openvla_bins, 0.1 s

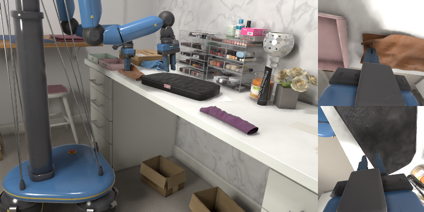R 52 -178 1343, 9 91 41, 84 -29 45, 25. L -192 -226 1710, -6 94 32, 52 31 -80, 2. Base. Camera 1126, 6 -94 -32

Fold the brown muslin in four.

128 128 128 128 128 128 68 129 125 126 129 128 129 10 128 128 128
